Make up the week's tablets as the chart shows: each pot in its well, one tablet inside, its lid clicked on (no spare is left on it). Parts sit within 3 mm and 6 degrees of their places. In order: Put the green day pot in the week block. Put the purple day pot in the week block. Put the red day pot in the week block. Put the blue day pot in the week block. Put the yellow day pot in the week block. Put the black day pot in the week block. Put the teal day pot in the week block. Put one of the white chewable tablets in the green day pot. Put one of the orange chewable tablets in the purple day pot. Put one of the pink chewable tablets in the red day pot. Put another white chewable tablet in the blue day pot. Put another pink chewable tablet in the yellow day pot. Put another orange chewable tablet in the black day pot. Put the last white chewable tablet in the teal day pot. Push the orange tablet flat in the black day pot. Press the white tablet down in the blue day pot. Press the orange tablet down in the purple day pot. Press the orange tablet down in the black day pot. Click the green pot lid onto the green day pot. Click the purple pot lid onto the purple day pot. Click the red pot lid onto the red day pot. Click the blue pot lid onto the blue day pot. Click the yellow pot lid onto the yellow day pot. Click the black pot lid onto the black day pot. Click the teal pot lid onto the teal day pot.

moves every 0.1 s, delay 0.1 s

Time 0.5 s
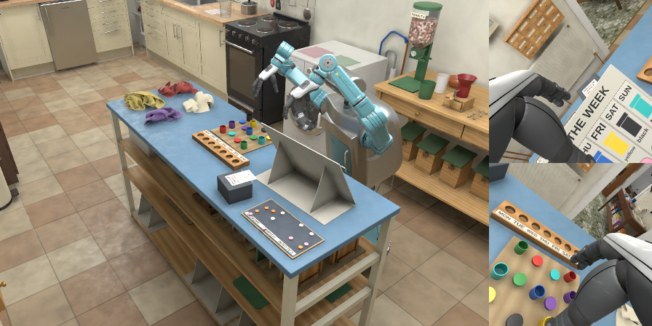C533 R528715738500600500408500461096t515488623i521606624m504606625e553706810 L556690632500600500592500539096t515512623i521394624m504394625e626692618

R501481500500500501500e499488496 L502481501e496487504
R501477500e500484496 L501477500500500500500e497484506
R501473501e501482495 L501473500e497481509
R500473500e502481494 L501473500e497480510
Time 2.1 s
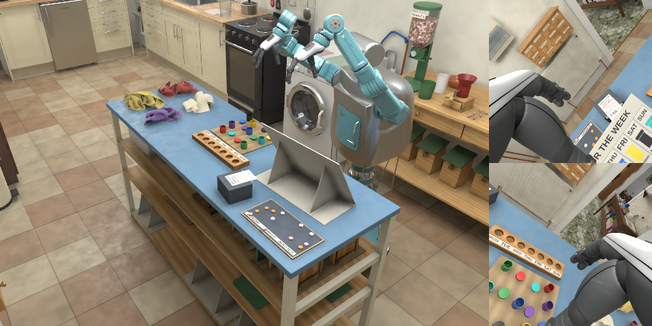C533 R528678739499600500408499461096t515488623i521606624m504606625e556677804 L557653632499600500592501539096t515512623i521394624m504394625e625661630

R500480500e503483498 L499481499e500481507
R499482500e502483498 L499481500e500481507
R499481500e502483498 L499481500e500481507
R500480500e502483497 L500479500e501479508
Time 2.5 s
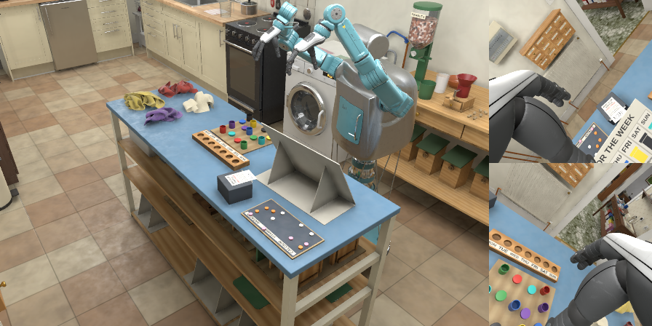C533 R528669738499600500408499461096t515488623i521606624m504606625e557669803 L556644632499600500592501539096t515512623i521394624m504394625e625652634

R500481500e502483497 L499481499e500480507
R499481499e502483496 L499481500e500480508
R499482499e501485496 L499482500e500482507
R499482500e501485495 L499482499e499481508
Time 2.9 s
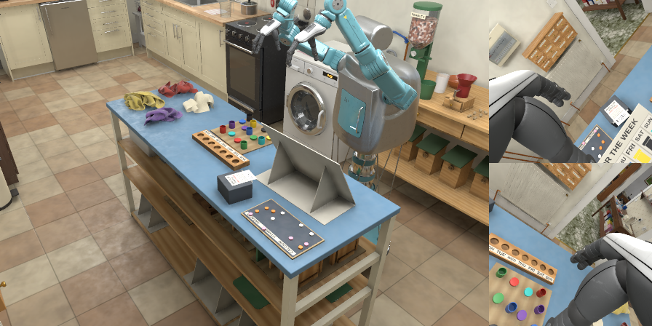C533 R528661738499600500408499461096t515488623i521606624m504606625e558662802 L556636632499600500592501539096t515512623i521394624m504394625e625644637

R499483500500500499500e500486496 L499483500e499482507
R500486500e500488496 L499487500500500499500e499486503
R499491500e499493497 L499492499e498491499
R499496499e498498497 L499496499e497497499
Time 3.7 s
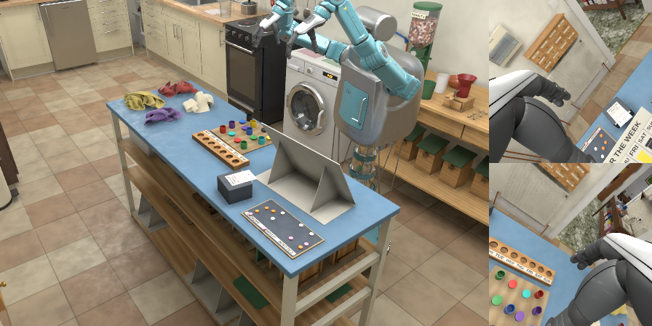C533 R527654738500600500408500461096t515488623i521606624m504606625e558656799 L555629632500600500592500539096t515512623i521394624m504394625e624636640

hold
B500499497
B502498490
B503497481
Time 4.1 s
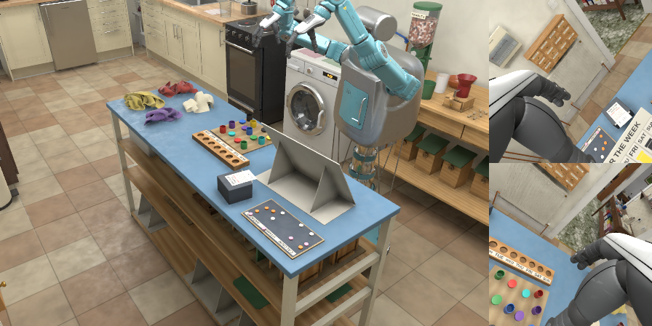C533 R527654739500600500408500461096t515488623i521606624m504606625e558656799 L555629632500600500592500538096t515512623i521394624m504394625e623636640

B504495471
B506493462
B507491455
B508490448
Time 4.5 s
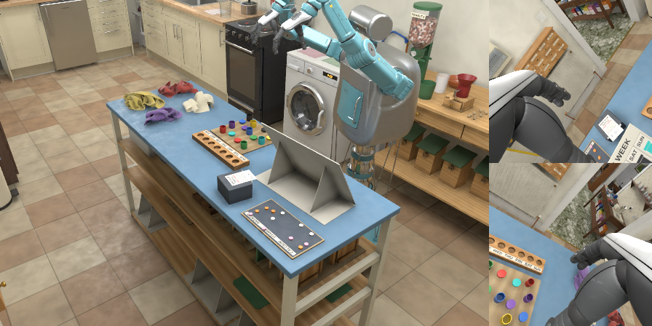C533 R526654754500600500404500471096t515488623i521606624m504606625e561656809 L542629645500600500596500529096t515512623i521394624m504394625e613636645

B508488441
B509487435
B510487430
B511486426
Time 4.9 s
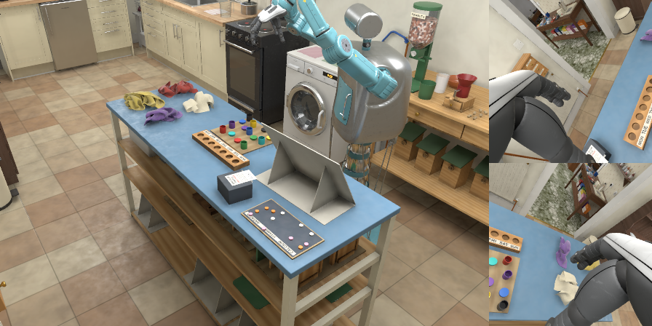C533 R527654783500600500401500489096t515488623i521606624m504606625e571656830 L522629673500600500599500511096t515512623i521394624m504394625e593636659

B511485423
B511485422
B511485421
B511484421
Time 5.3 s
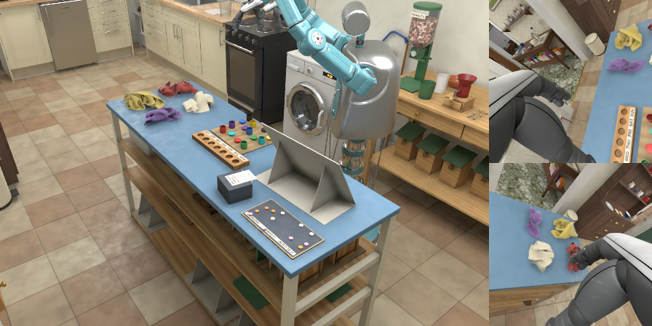C533 R535654819500600500401500513096t515488623i521606624m504606625e590656853 L505629713500600500599500487096t515512623i521394624m504394625e570636682

B511485423
B511486426
B510486430
B509487434
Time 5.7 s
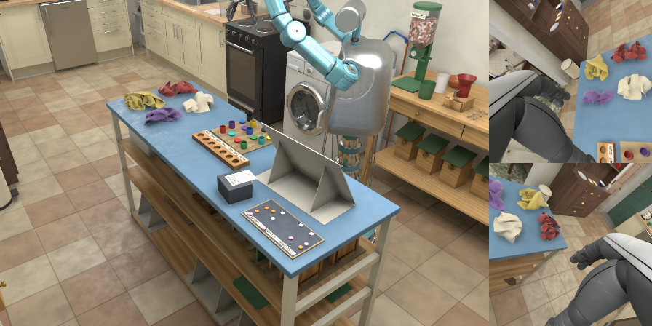C533 R552654851500600500407500536096t515488623i521606624m504606625e614656871 L498629755500600500593500464096t515512623i521394624m504394625e554636710

B508488439
B508490446
B507491453
B506493461
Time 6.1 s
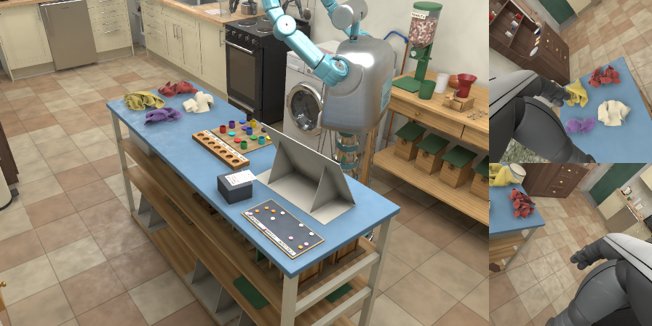C533 R571654872500600500415500553096t515488623i521606624m504606625e635656882 L500629788500600500585500447096t515512623i521394624m504394625e546636734

B505494469
B503496478
B502498487
hold
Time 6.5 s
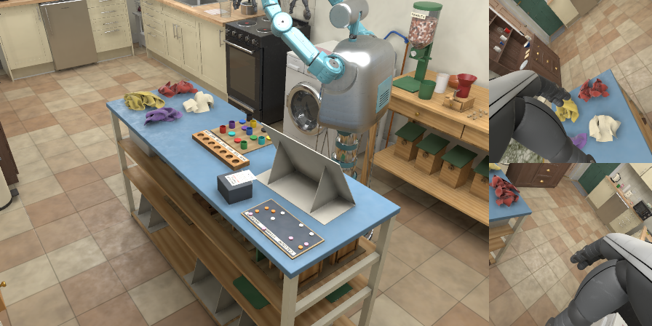C533 R580654881500600500420500560096t515488623i521606624m504606625e648656885 L503629804500600500580500440096t515512623i521394624m504394625e544636748

hold
hold
hold
hold
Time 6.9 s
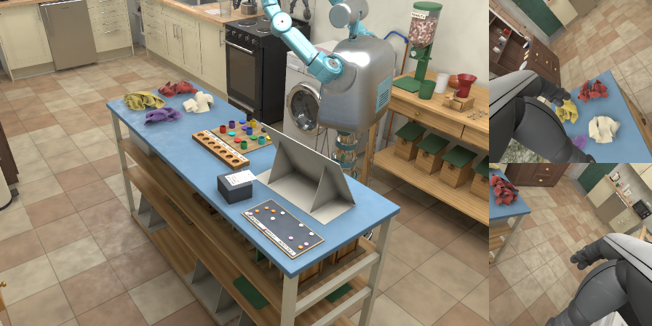C533 R581654881500600500420500560096t515488623i521606624m504606625e648656885 L502629804500600500580500440096t515512623i521394624m504394625e543636749

hold
hold
hold
hold
Li501500500m501500500
Li502500500m502500500
Li502500500
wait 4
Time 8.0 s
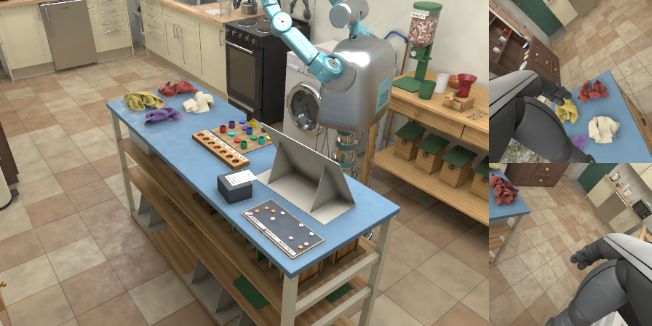C533 R581654881500600500420500560096t515488623i521606624m504606625e648656885 L502629804500600500580500440096t515512623i523394624m506394625e543636749

L500507494500499500500t500497501i501507501m500504500
L499517486500497500500t500491501i501512501m500509500
L498529476500495500500t500489501i500514501m500512500e468528464
L498537469500494500500t500488500i500512500m500512500e469528450
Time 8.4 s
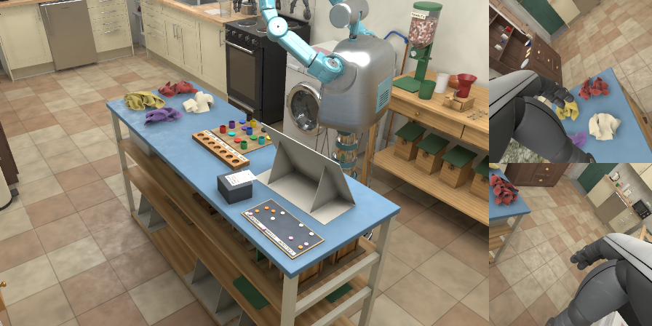C533 R581654881500600500420500560096t515488623i521606624m504606625e648656885 L502634800500600500582500442088t515506624i524404626m506400625e538640745

L499543465500494499500t500489500i500511500m500512500e475526444
L500544464500494499500t500488500i500511500m500512500e483523443
L499544464500493499500t500487500i500511500m500512500e491519442
L499544464500493499500t500489500i500505500m500511500e498515443
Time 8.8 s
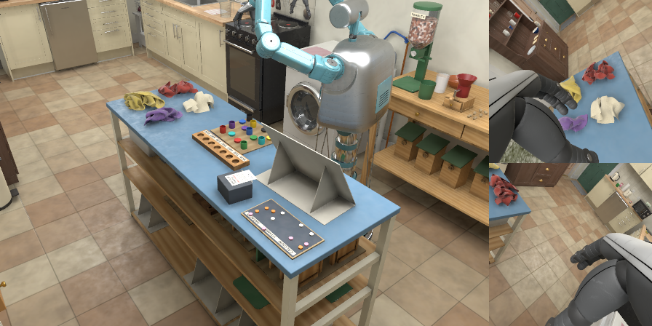C533 R581653881500600500420500560096t515488623i521606624m504606625e648656885 L502652785499600500587501450059t515492624i524419626m506416625e528651722

L499544464500493498500t500496500i500504500m500505500e502517447
L499544464500493498500t500497500m500503500e504521453
L498544465500493499500t500499500
L498544465500493499500t500492499i500505499m500505499
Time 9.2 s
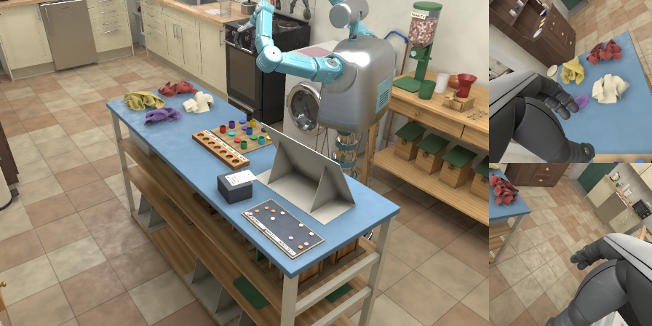C533 R581654881500600500420500560096t515488623i521606624m504606625e648656885 L502671770500600500592500460045t515484624i524424626m506423625e528659700

L499543464500493500500t500499500i500501500m500501500
L499543464500493500500i500499500
L499544464499493499500t500502500
L499544465499494499500
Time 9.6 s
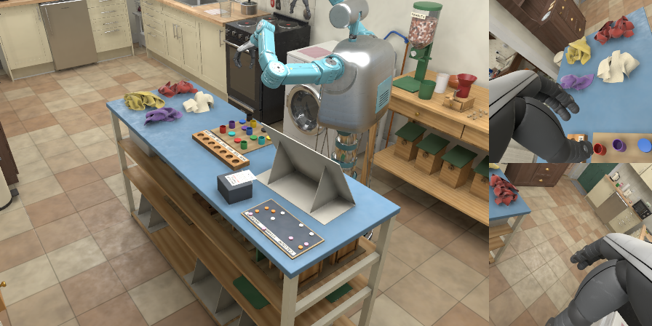C533 R581653881500600500420500560096t515488623i521606624m504606625e648656885 L501690755500600500595500469042t515482624i524425625m506425625e533670682

L499543465500494500500
L499543464500493500500
L499543464500493500500
L499544465500493500500
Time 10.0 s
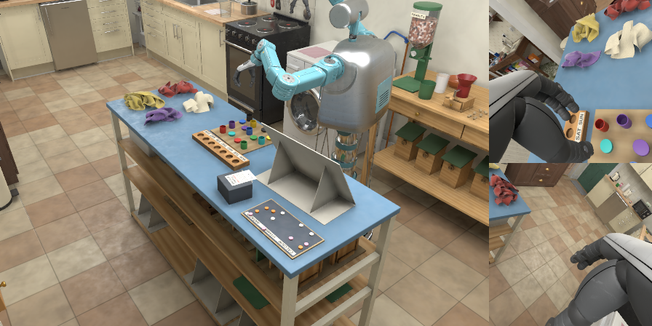C533 R581653881500600500420500560096t515488623i521606624m504606625e648656885 L501709739500600500598500479042t515482624i524424625m506425625e544678667

L499544465500493500500
L499544464500493500500
L499544464500493500500
L499544465500493500500e525503485
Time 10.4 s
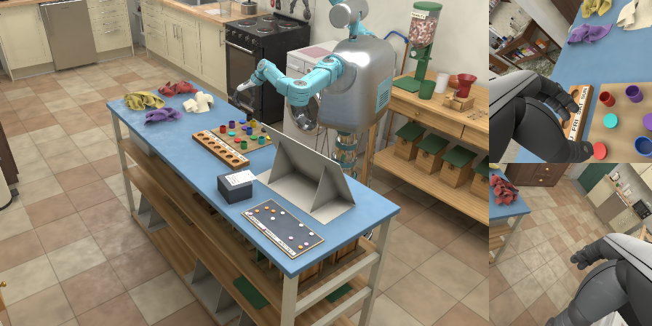C533 R581654881500600500420500560096t515488623i521606624m504606625e648656885 L501728724500600500599500489042t515482624i524424625m506425625e558680657

L499543465500493500500
L499543465500493500500
L499543466500494500500
L499540469500494500500
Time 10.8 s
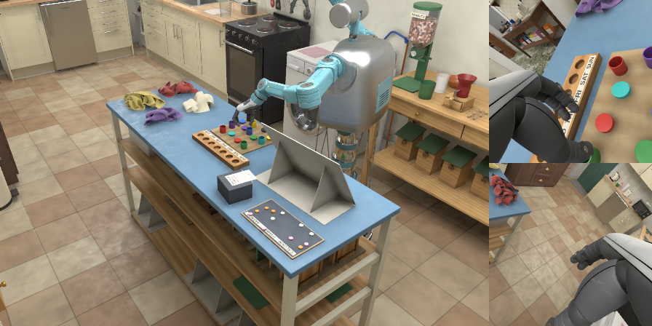C533 R581654881500600500420500560096t515488623i521606624m504606625e648656885 L501747709500600500600500499042t515482624i524424625m506425625e567681652

L499531476500495500500
L499520484500497500500
L500510492
hold
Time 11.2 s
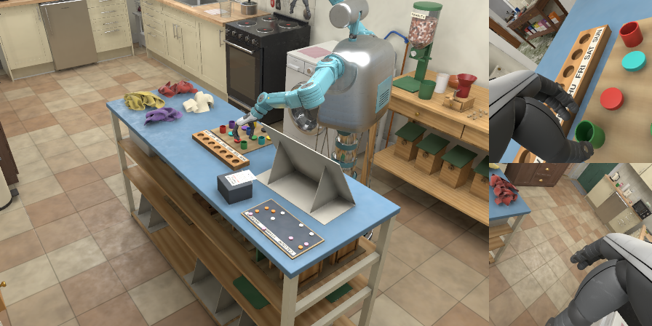C533 R581654881500600500420500560096t515488623i521606624m504606625e648656885 L501758700501600500600499505042t515482624i524424625m506425625e570680651

hold
hold
L498506500
L497513500
L498515500
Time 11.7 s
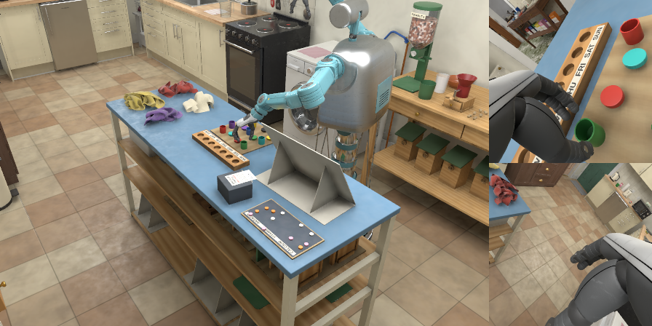C533 R581654881500600500420500560096t515488623i521606624m504606625e648656885 L500760700500600500600500505042t515482624i524424625m506425625e569680651

L499512500t500497500i500503500m500503500
L500508500t500492500i500509500m500508500
L500504500t500498500i500501500m500501500
L500502500t500491499i499504499m500504499
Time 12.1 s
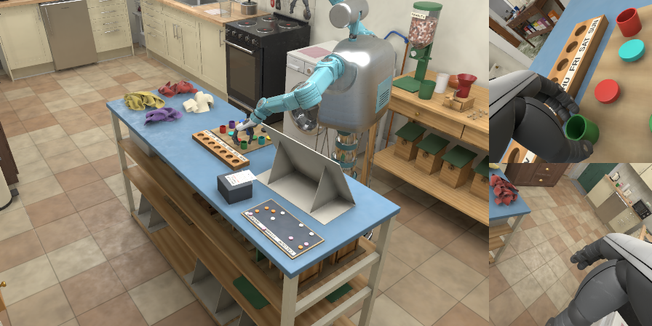C533 R581654881500600500420500560096t515488623i521606624m504606625e648656885 L500765700500600500600499505036t515479624i524428626m506428625e566681652

Lt500498500i500504500m501504500
Lt500497500
Li501500500m500501500
L500499500t501488497i499502499m499503498
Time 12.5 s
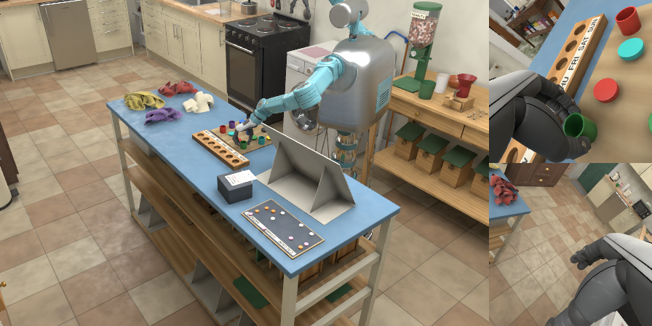C533 R581654881500600500420500560096t515488623i521606624m504606625e648656885 L500765700500600500600500505029t515476624i524432626m507431626e566681652

L499493498500498500500t502479495i499506498m499507497
L498487494500496501500t502478493i498509497m500509496
L497483485500492501500t502479494i499512497m500512496e511500496
L494483476500487500500e513502495
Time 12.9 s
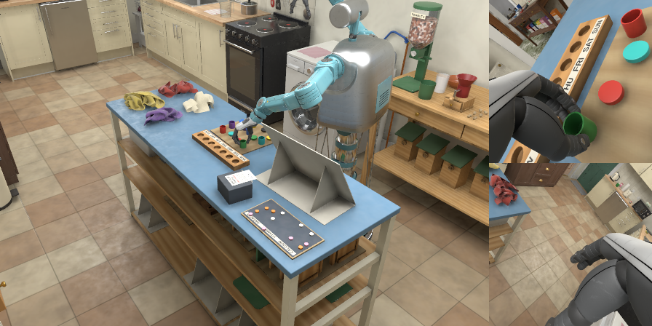C533 R581654881500600500420500560096t515488623i521606624m504606625e648656885 L499763698500600500600500508026t516472624i524431625m506431625e568681651

L493488471500485500500
L492493470500484500500
L492497469499483500500
L492499469499483500500
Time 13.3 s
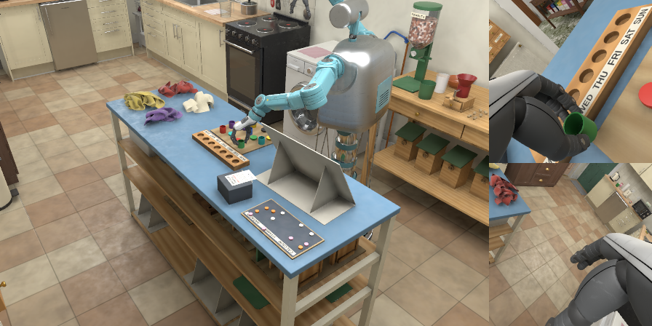C533 R581654881500600500420500560096t515488623i521606624m504606625e648656885 L497757687500600500596500528025t516473624i524432625m506432625e572681650

L492500469500483500500
L492500469500484500500
L492501470500484500500
L493502471500484500500
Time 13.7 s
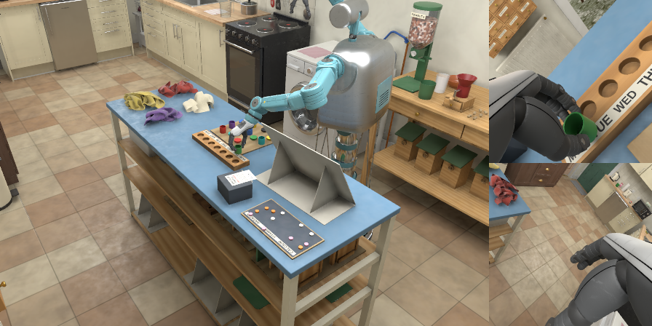C533 R581654881500600500420500560096t515488623i521606624m504606625e648656885 L493757674500600500586500551025t516473624i524432625m506432625e572681650

L494502475499486500500
L495503482499490500500
L497503491
L499501497500498500500
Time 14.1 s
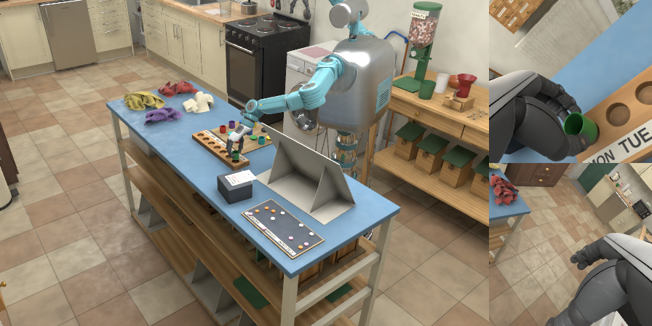C533 R581654881500600500420500560096t515488623i521606624m504606625e648656885 L491758663500600500574500568025t516473624i524432625m506432625e570681650

hold
hold
hold
L501503501e500504500
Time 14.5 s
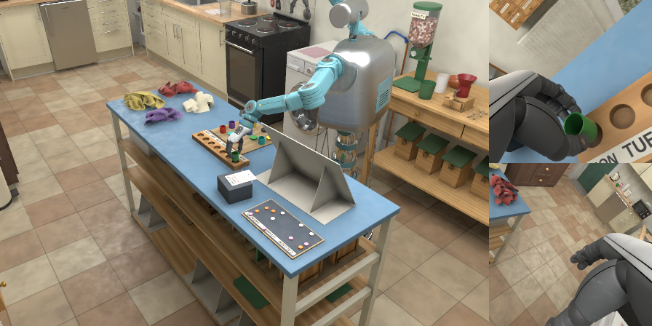C533 R581654881500600500420500560096t515488623i521606624m504606625e648656885 L491758662500600500573500569025t516473624i524432625m506432625e570681651

L501505501
L500505500
L500506500
L500506500
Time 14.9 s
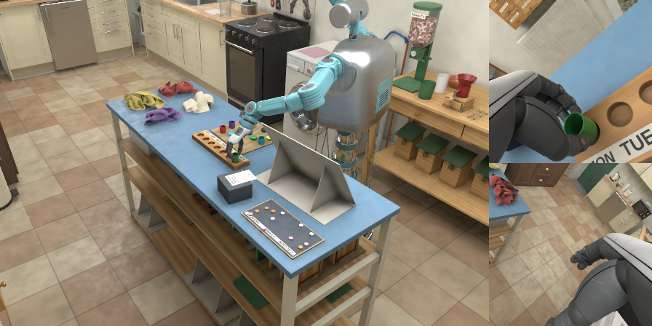C533 R581654881500600500420500560096t515488623i521606624m504606625e648656885 L491760663500600500573500569025t516473624i524432625m506432625e570682651

L500506500
L500506500
L500505500
L500505500
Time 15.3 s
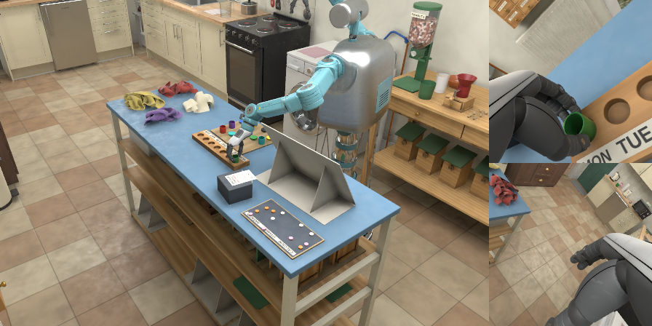C533 R581654881500600500420500560096t515488623i521606624m504606625e648656885 L491763663500600500573500569025t516473624i524432625m506432625e569682651

L500505500t501490498i499505499m500505499
L500504500t500501500i500499500m500500501
Lm500499500
Lt500501500i500498500m500499500
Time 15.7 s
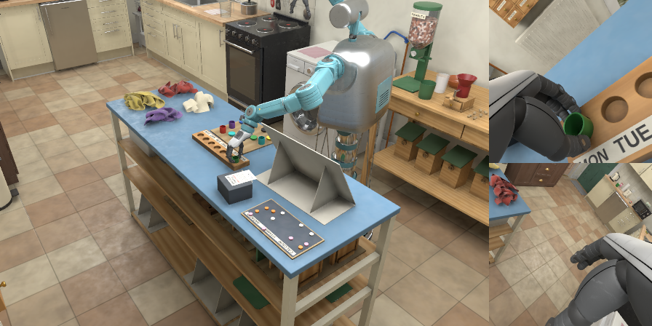C533 R581654881500600500420500560096t515488623i521606624m504606625e648656885 L491764663500600500573500569028t516474624i525431625m506431626e568682651

Lt500501500i500498500m500498499
Lt500503500i500497500m500497500
Lt500508500i500495500m500493500
Lt500507500m500495500
Lt500504500i499497500m500498500
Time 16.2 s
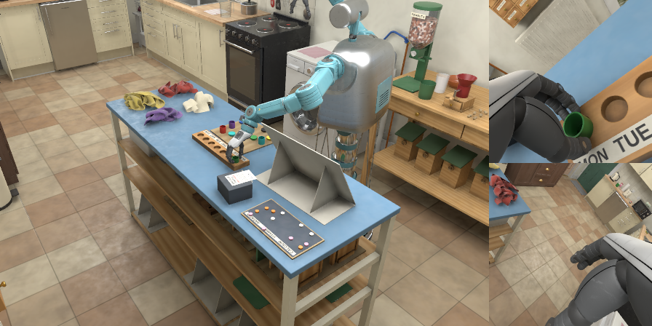C533 R581654881500600500420500560096t515488623i521606624m504606625e648656885 L491765663500600500573500569036t515478624i525427625m506427625e568682651

L500497500
L500488502500501500500
L499479507500502500500
L498470519500504500500
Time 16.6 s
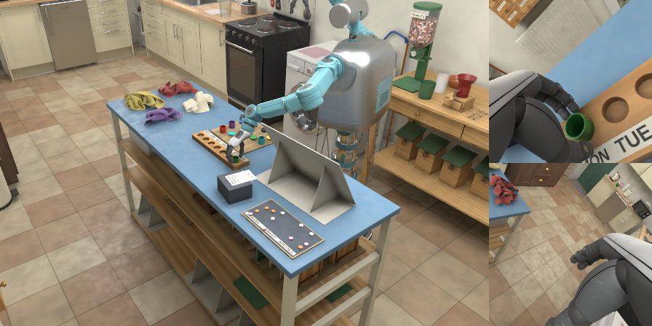C533 R581654881500600500420500560096t515488623i521606624m504606625e648656885 L491762663500600500573500568042t515482624i524424625m506424625e569682651

L498468534500506500500
L497476545500508500500
L496486552500510500500
L495494555500511500500
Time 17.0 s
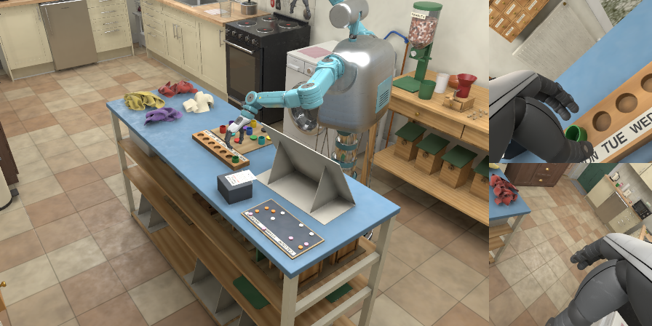C533 R581654881500600500420500560096t515488623i521606624m504606625e648656885 L490751676500600500578500562042t515482624i524424625m506425625e568681651

L496498556500511500500
L496500556500511499500
L496500556500511499500
L496500556500511500500
